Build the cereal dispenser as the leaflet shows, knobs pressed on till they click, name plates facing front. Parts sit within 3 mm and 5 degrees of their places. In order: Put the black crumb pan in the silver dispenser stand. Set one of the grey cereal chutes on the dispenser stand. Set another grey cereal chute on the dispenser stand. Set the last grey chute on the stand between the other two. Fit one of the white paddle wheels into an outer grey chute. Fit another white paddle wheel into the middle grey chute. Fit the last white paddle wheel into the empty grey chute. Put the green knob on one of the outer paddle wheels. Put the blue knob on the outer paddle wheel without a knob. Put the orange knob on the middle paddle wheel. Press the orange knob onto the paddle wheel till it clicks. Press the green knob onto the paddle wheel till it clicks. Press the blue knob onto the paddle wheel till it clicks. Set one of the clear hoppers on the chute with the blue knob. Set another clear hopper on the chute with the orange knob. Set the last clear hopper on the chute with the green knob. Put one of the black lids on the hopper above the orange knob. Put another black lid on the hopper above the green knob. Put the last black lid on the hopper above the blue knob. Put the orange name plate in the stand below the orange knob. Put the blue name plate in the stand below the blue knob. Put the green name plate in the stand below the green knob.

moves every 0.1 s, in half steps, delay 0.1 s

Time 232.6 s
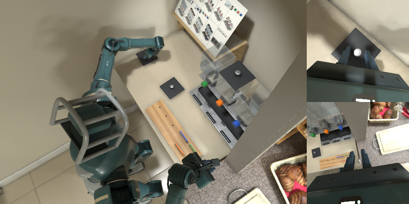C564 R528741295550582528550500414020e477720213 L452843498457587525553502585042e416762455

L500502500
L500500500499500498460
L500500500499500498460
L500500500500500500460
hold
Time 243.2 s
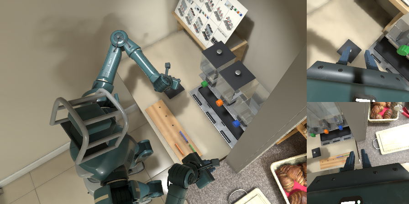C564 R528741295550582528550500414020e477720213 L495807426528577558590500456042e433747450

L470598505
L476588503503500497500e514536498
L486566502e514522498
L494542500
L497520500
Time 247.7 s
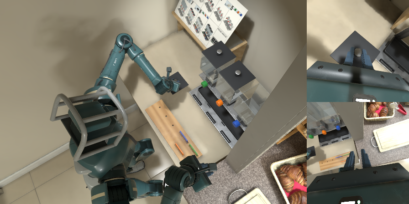C564 R525741290552582524542500409020e463720213 L503825434534576556586499449022e443755457

B503524443
B503519455
B502512471
hold
hold
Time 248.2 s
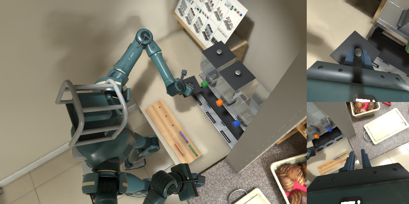C564 R518741282555582515526500404020e447720215 L520825427542576550577499436022e461755460

hold
hold
hold
hold
L488500492
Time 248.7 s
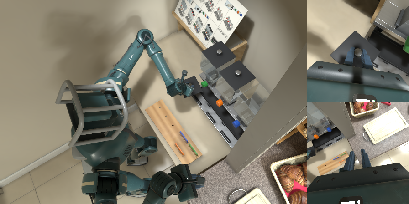C564 R518741282555582515526500404020e447720215 L520825427543576550577499436022e461755459

L474498483500502500500
L460490466498508501500
L454480447498512504500
L466460431497518505500
L486442420497524508500e530468479
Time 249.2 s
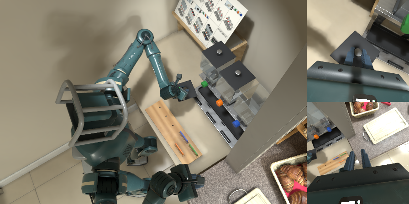C564 R518741282555582515526500404020e447720215 L511822418545577546572500431022e461755459

L506430418497528508500e534456473
L522424419495530507500e532454470
L532422424495532504500e525454470
L538422427495532504500e520454472
L542420429497530505500
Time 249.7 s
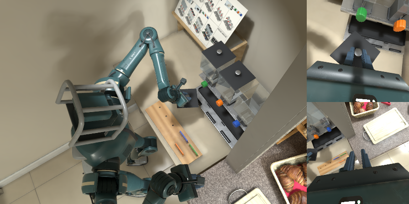C564 R518741282555582515526500404020e447720215 L515802397550581530550501414022e469744452

L542420429497530503500
L542422429497532500500
L540420430497532500500
L540420430497532500500
L540420430499530498500e517464461
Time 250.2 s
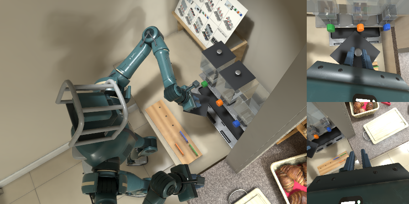C564 R518741282555582515526499404020e447720215 L527778375555583511520499402022e475732442

L542420429499530498500e517466459
L542420429497532497500e518472457
L540420430499532496500e518474457
L541420432499530496500e517474453
L546422434498530494500
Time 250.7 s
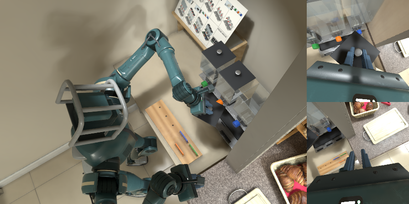C564 R518741282555582515526499404020e447719215 L538757356557582493491498400022e480724429

L551422437499532493500
L560422447499532493500
L571426459498530491500
L584440480499530490500
L594454501499528490500
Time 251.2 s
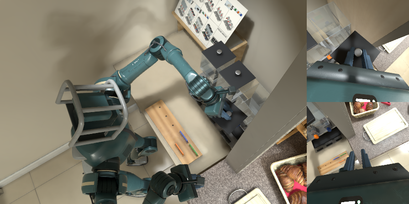C564 R518741282555582515526500404020e447720215 L555737343558578475462499407022e486722416

L593472522499522490500
L586486534499516493500
L563496533500510494500
L537500521
L516500512
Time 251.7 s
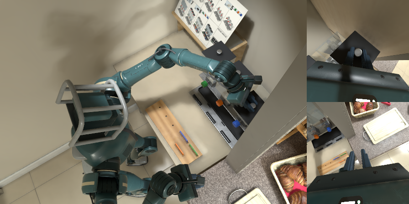C564 R518741282555582515526499404020e447720215 L574733349558575467450500413022e490726410

L504500505500500500500
hold
L500500500
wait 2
L506500510497500500500
L517502522496500501500
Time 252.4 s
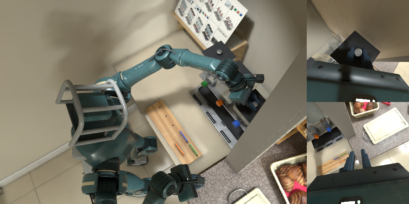C564 R518741282555582515526500404020e447720215 L575733350558575467450500413022e490726410

L530506543491500502500
L539512554487502503500
L536520551487502503500
L527526537491500502500
L514520519494500500500
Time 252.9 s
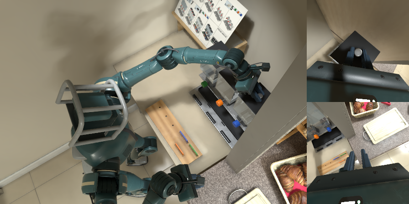C564 R518741282555582515526500404020e447720215 L583736361556573459449491414022e492731412

L502514506497500500500
L499514498
L500518500
L501514507
L503506513
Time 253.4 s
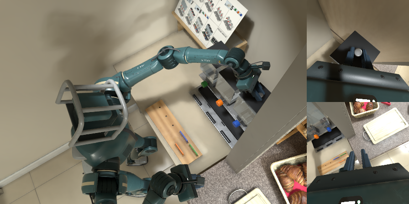C564 R518741282555582515526500404020e447720215 L584741363556572458449489414022e492734414

L501504510504500499500
L500508503509500498500
L500508497511500498500
L499508496511500498500
L498510494509500498500
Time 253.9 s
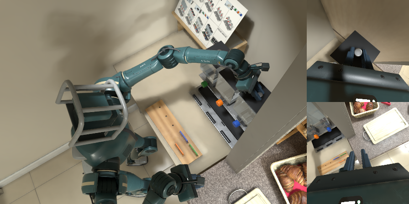C564 R518741282555582515526500404020e447720215 L585743364556573462449494414022e492734415

L498510494506500498500
hold
L502506499
hold
hold
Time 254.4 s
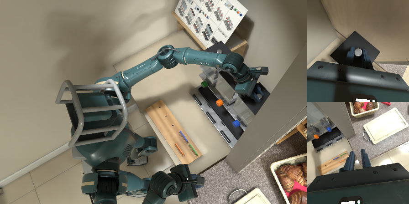C564 R517741282555582515526500404020e447720215 L584744364558574466449499414022e492734415

L502502499
L502502499500500500515
L502500499
hold
hold
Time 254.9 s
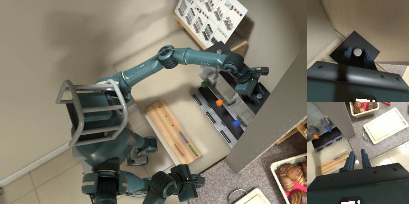C564 R518741282555582515526500404020e447720215 L585744363558574466449499414037e492734415

hold
hold
L493490504
L482478510
L468462518500498500500
L453450520500496503500
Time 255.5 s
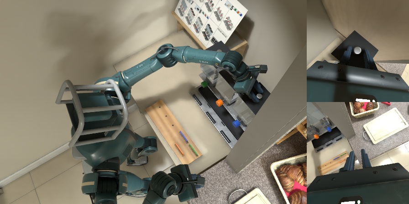C564 R518741282555582515526500404020e447720215 L582741365558574466449500414037e491733416

L443456505500494503500
L436474487500490503540
L432506474501484504540
L430532468502478506540
L429556467501476507500e483492523
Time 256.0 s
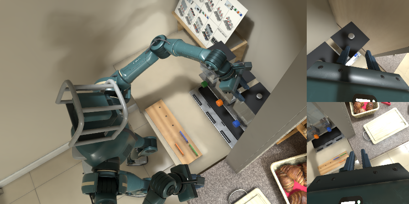C564 R518741282555582515526500404020e447720215 L563737362559576474461499408057e484727426

L430568468501474507500
L432576471501474507500
L435578472500474506500
L437580473501474504500
L436582476501474504500
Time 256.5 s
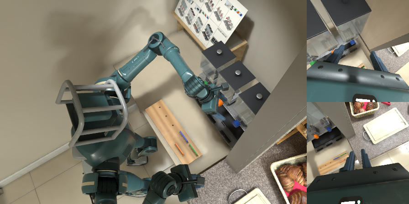C564 R518741282555582515526500404020e447720215 L545757354560579490485499401079e483727428

L438582475500472503500
L438582475500472503500
L438582475501472502500e521500460
L436580476501474502500e523500451
L435580474501474502500
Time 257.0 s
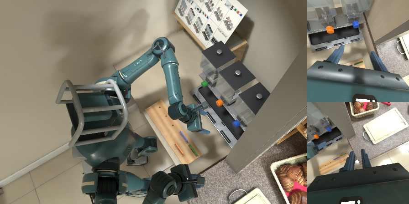C564 R518741282555582515526499404020e447719215 L528779348559580506510500401079e488728419

L437580473500472500500
L438582475502472499500
L436582476502472499500
L436582476500472497500
L439582476502474496500e520538413
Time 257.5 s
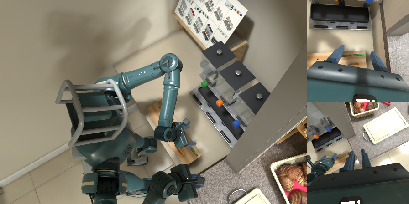C564 R518741282555582515526500404020e447719215 L513799342557580520533501406079e495733404

L441584478502474496500e515544410
L443584478502474496500
L452582481502480496500
L461578486500486497500
L476558491499492498500
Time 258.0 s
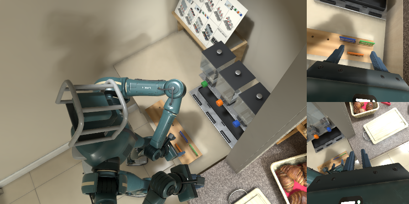C564 R518741282555582515526500404020e447719215 L498822336554577534552501415079e498747381

L490538495500496500500
L497518500
hold
L500500500
hold
hold
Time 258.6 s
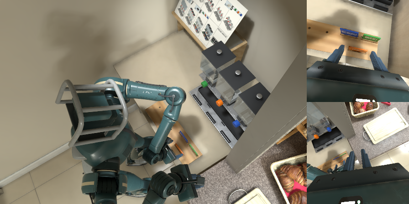C564 R518741282555582515526500404020e447719215 L496829335554577536555500417079e498754375

L507510502497500500500
L515524505
L519544510497500500500
L519556510
L515542508
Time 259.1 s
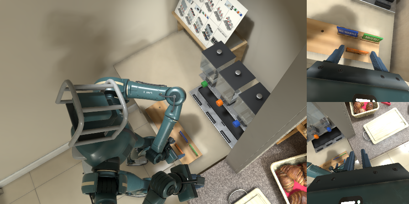C564 R518741282555582515526500404020e447719215 L499836337554577534555499417079e499756377

L508520503
hold
hold
L500500500500500500494
hold
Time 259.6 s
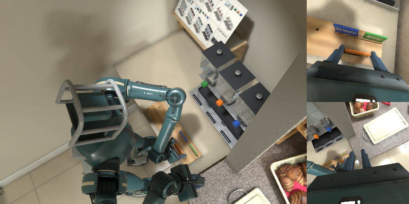C564 R518741282555582515526500404020e447719215 L500840337554577534555499417075e499760377

L500500500500500500494
L500500500500500500494
L500500500500500500494
hold
L500500500500500500494
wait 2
L500496500
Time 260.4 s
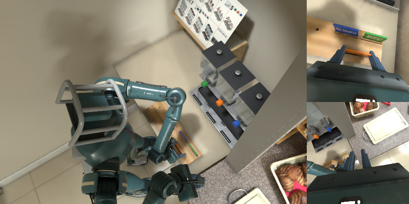C564 R518741282555582515526500404020e447719215 L500840338554577534555499417069e499760377

L500490500
L500476500
L503464503
L516454515
L530452532500502500500e503454546
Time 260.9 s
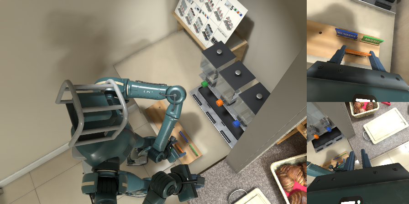C564 R518741282555582515526500404020e447719215 L502833339554577534555498416069e499755381

L550462552e501452565
L565476565
L574488573503502500500
L574498576
L573506574
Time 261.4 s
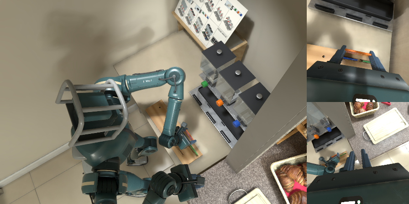C564 R518741282555582515526500404020e447719215 L519827356554577534553499415069e498746401

L573512574500502500500
L572518573
L570520571502504499500
L566522567e487524552
L558522558e487528549
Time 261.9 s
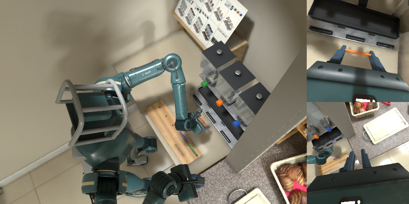C564 R518741282555582515526500404020e447719215 L537831373555577533552500414069e495746415

L542516543
L525510526
L511504512
L503502503501500502500
L500500500
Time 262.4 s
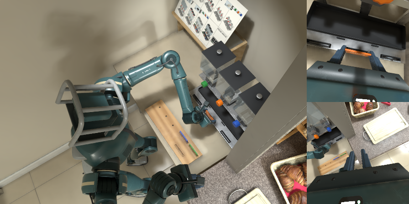C564 R518741282555582515526500404020e447720215 L545834382555577533551499414069e493751423

hold
hold
L510502505498500501500
L518504508496500501500
L515506508
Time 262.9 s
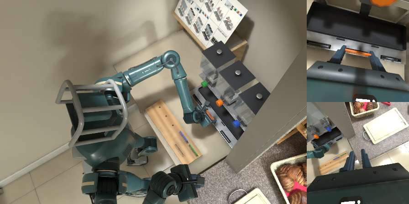C564 R518741282555582515526500404020e447720215 L546835382554577533552500414069e493751423

L507508505498498501500
L501510502
L500510497500500500500
L500514500
L500518500
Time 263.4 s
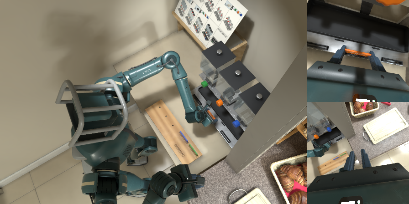C564 R518741282555582515526500404020e447720215 L548837383554578532552499415069e493753423

L500516500
L500510500
hold
hold
L500504500501500502512
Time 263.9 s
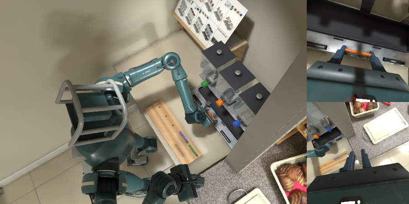C564 R517741282555582515526500404020e447720215 L548839383554578532552498415069e494754423

hold
L500504500
hold
hold
hold
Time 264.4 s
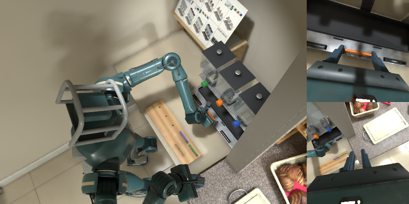C564 R518741282555582515526500404020e447720215 L548840383554578532552499415081e494755422

hold
hold
hold
hold
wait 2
L497498500
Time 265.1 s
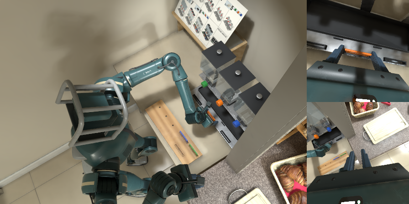C564 R518741282555582515526500404020e447720215 L548840383554578532552499415081e494755422

L490490495
L482478489
L469458479e497470500
L451446468e498460494
L434448454e501466486
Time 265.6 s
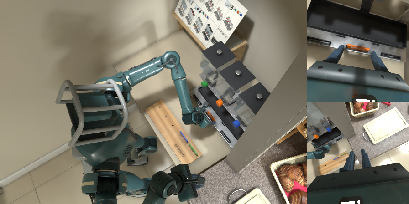C564 R518741282555582515526500404020e447719215 L542833380554578532552499415081e493751423

L420460445500500500497e506476473
L413470440502498499497e513482457
L412478439
L412484436
L412492439
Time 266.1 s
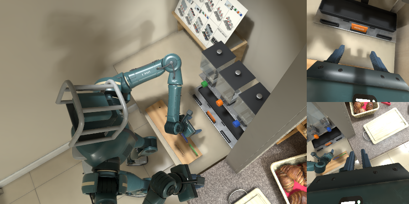C564 R518741282555582515526500404020e447720215 L520824365554577533553499415078e496745414

L421506446502500499500
L439520458
L464528473e508524451
L485530489e505514475
L497520497e502510490
